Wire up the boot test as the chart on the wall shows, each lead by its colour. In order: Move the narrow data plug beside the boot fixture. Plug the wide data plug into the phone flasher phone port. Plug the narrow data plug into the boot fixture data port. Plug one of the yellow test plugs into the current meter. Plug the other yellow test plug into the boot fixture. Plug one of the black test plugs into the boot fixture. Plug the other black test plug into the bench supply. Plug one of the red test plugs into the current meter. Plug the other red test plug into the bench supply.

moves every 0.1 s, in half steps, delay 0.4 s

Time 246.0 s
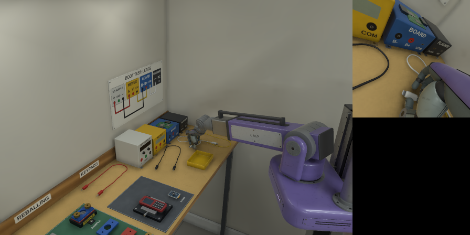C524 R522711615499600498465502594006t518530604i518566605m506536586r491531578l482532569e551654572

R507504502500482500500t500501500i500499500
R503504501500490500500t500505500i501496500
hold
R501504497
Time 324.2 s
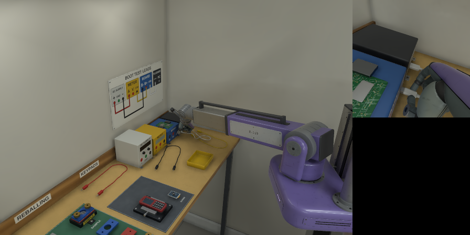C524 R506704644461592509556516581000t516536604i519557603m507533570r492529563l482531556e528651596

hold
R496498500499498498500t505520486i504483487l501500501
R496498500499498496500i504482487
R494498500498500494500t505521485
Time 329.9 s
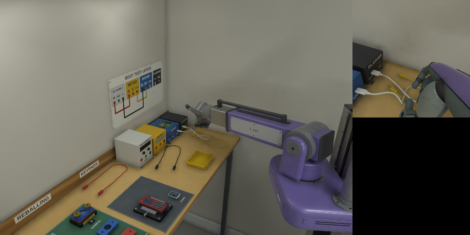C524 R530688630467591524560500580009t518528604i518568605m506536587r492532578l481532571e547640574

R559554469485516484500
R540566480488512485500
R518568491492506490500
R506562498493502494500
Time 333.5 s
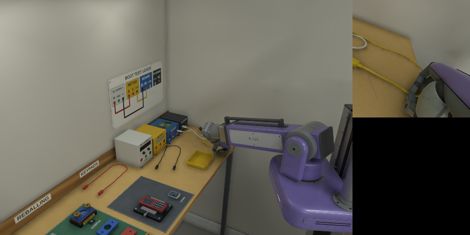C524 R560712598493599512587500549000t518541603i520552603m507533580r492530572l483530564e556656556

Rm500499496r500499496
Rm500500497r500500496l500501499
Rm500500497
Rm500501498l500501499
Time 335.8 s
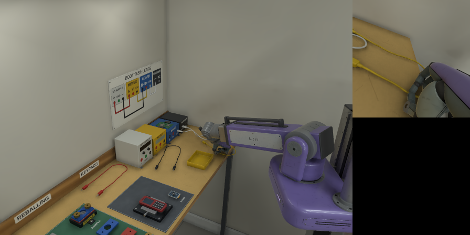C524 R560712598493599512587500549000t518540603i520553603m507532573r492529566l483530558e556656556

Ri499503501m500501503
R496498506503498501500t500495500r500501502l501500501
R491486516506498504500m499501503
R479472536514494508500t501499500i500502501m499501503
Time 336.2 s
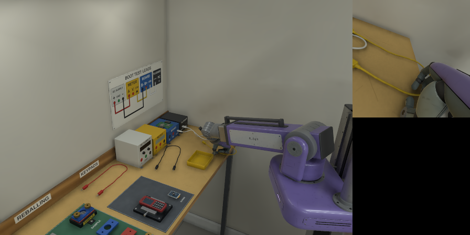C524 R560712598493599512587500549005t517531604i518566605m507534581r492530575l481532569e556655556

R465460559520490512500t500502500i500500499
R454456571523488515500t500503500i500499500
R449454573525486516500
R455466562523488515500i500499500
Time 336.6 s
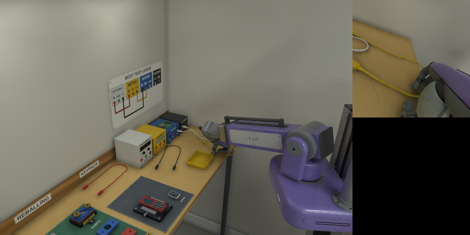C524 R558710600491598515587500550012t517525604i517568606m506536585r491531578l481532570e556654557

R468482544515492511500
R480494527509494507500
R491498510
R498500501503500501500
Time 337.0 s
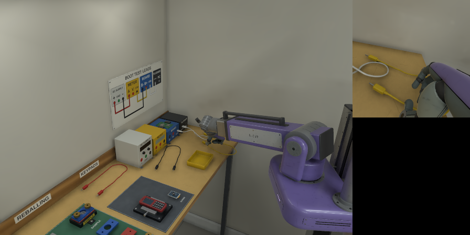C524 R548701615480594529582500558009t517527604i518568606m506536586r491532578l482532570e553650563

hold
hold
R494512507500506500500
R487526516500510500500
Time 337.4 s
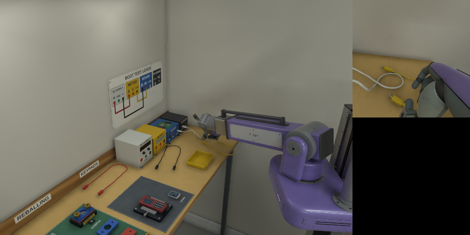C524 R545700620475591533580500560009t517528604i518567605m506536586r491532578l482532570e552650565

R482540520500512500500
R481544518501512502500
R487542511
R495532504500504500500
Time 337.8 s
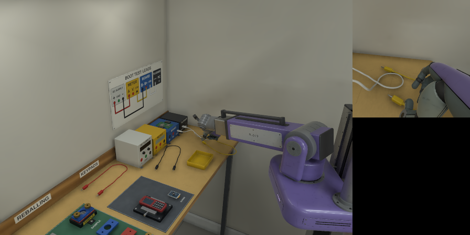C524 R544702621476591534581500558009t517528604i518567605m506536586r491532578l482532570e550653567

R500516500
hold
hold
Rt500503500i500497500
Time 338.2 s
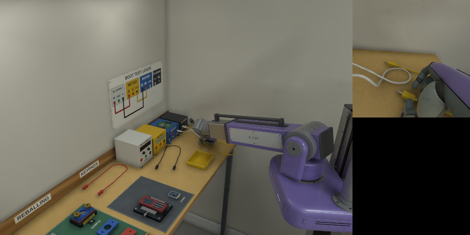C524 R541710624477590536585500553009t517528604i518567605m506536586r491532578l482532570e545660570

Rt500504500i500496500
Ri500495500
Rt500503500i500495500
Ri501495499
Rt500502500i501495499
Rt500503500i501495499
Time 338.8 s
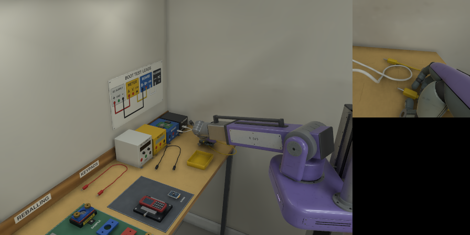C524 R541712624478591536585500552005t517531604i518565605m506536586r491532578l482532570e545660570

R502500499t500503500i501495499
Rt500501499i500498499
Rt500507496i501493495m500499497r500499497l501500498
Rt501512493i502489492m501498496r500499496l502499496
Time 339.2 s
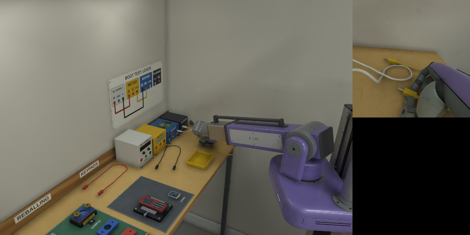C524 R541712624478591536585500552000t518533604i519559604m506536586r491532578l482532570e545660570

R500500500t501507496i502493495m501498496r500499496
Rt501504497i501495497m500498496r500499496l502500496
Rm500498496r500499496l502500496
Rt500503497m500499496r500499496
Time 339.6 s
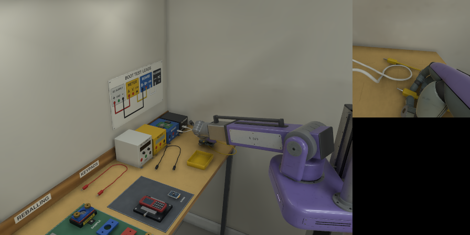C524 R541712624478591536585500552000t518535604i519557603m506536585r492531577l482532569e545661570

Rm500499496r500499496l501499496
Rm500499496r500499496l500499496
R500494500m500499496r500499496
R500484500m500499496r500499496l500500497
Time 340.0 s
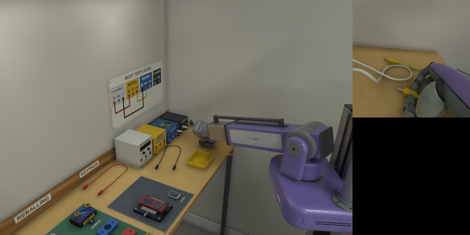C524 R541712624478591536585500552000t518536604i519558604m506533580r492530573l483531564e545661570

R494474496500498500500m500499496r500499496
R484468487500494500500
R467462474500486500500m500500497r500500497l501501499
R444456461500478500500
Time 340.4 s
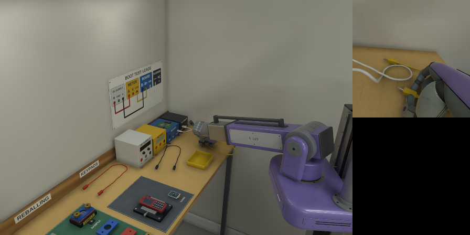C524 R541711624478591536585500552000t518536604i519558604m507532575r492529569l483530560e545660570

R425458454500470500500
R408464450500466500500
R398474451500464500500t499504497i501492496m500501499r500501498
R392486454501464502500t500506496i502491495
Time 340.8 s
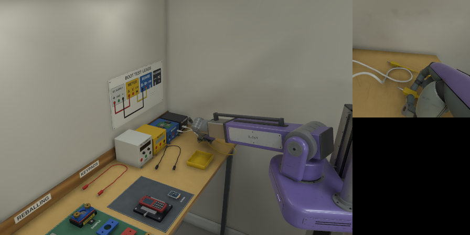C524 R536704621476591534581500558000t518536604i519558604m507532571r492528566l483531557e542653565

R392504464501466502500t500507495i502490494
R400520479499472503500t501509494i503489493
R416526494499480503500t501510493i502488492r499500498
R442524505501488502500t501511493i503487492
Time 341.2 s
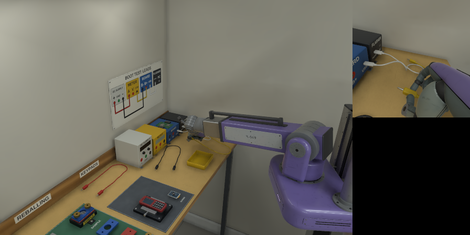C524 R516698611469591528565499576000t518536604i519558604m507532570r492529565l484531557e533649556

R469518508
R487508505t501509494i503489493
Rt500504496i501493496
R502498499t500503497i501495497
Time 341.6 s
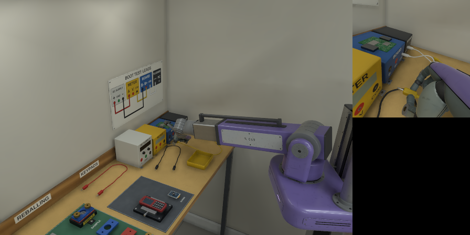C524 R496701607464591522551500586000t518536604i519557603m507533570r492529564l483531557e522653556

hold
Ri501494497
hold
R503500501
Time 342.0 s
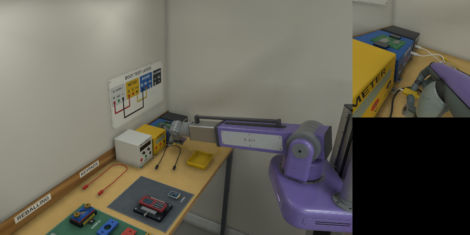C524 R493703608463590522550500587000t518536604i519558603m507533570r492529564l483531556e520654556

hold
R502498499
hold
hold
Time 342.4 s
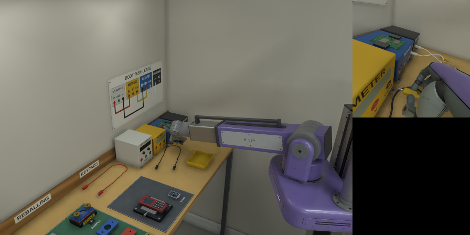C524 R493703608463590522550500587000t518536604i519558604m507533570r492529564l483531556e520654556

R491500504500502500500
R482500509500504500500
R480500510500504500500
R484500508
R488498507
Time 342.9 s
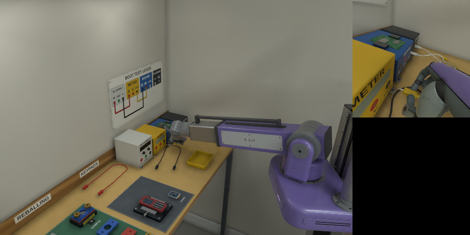C524 R493703608463590522550500586000t518536604i519558604m507533570r492529564l483531556e520654557

R490498506
hold
R498498501
hold
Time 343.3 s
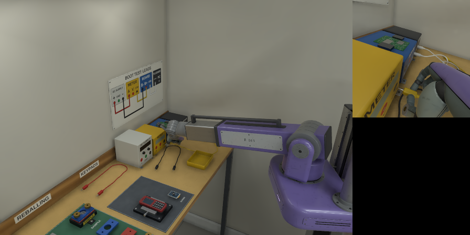C524 R489704610464590522552500585000t518536604i519558604m507533570r492529564l483531556e515654559

hold
R496498501t501506495i502490494m500500501r500500499
R494498502500502500500t501511493i503486491l500500502
R493500505t502515490i504483487l500500501
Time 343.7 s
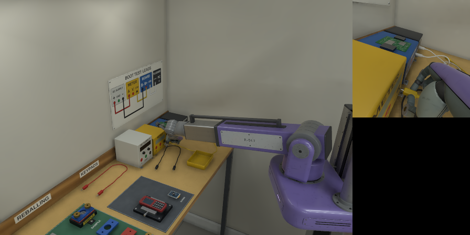C524 R488703611464590522552500585000t517536604i519558604m507533570r492529564l483531556e515654559

R492502507500502500500t503518487i505481485
R490504506t504521484i505479482
R488504502500502500500t504524481i506477479r500500498
R487502501t505526478i507475476m500500499
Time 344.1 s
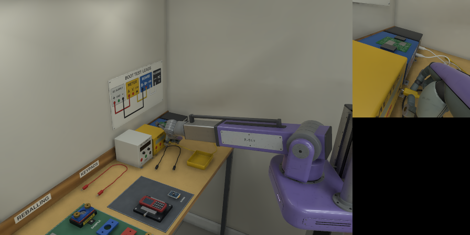C524 R488703611464590523553500585000t517537603i519558603m507533570r492529564l483531557e514654559

R485500501500502500500t505527477i507474475
R484496504
R484496508
R485502510500502500500
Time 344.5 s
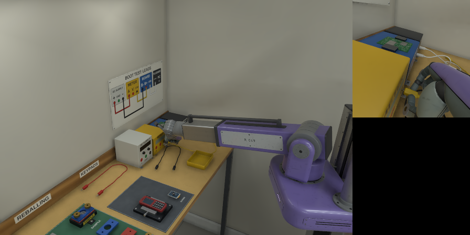C524 R487704611464590523554500584000t517537604i519558603m507533570r492529564l483531557e512655560

R486506509
R487506505
R486508503
R485506501
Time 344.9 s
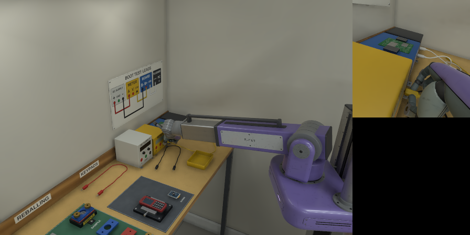C524 R485703612464590524555499583000t515538604i519558603m507533570r492529564l483531557e510655561

R485504501
hold
R487504505
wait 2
R496502501500496500500
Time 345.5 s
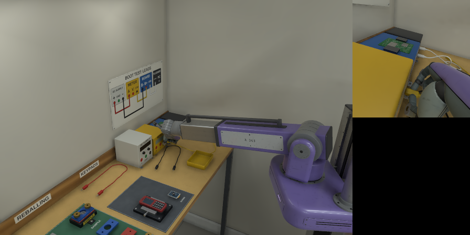C524 R485703612464590525556499583000t515539603i519559603m507533570r492529564l483531557e510655560

R502502499500494500500
R506502500499494498500
R507500497
hold
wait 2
